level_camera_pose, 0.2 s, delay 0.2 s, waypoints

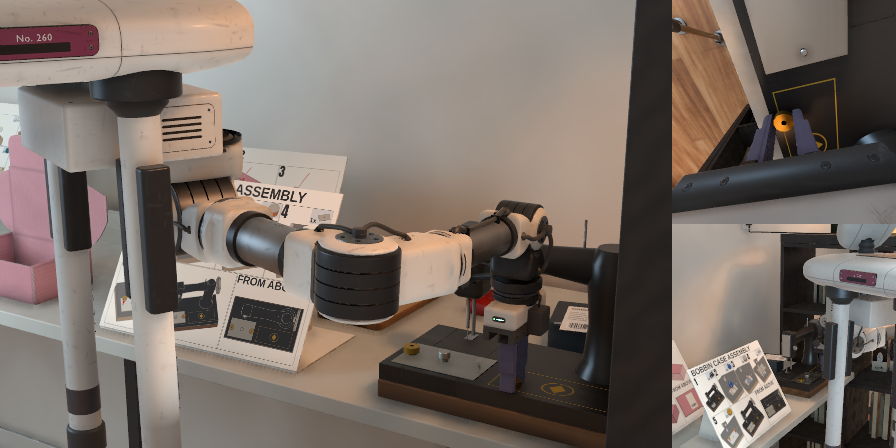R 247 585 1350, 0 100 0, 54 0 84, 24. Base. Camera 1505, 0 26 97, 100 0 0
R562646588500600500554500584024 B500500500

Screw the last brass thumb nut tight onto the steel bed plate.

R562641589500600500555500584000
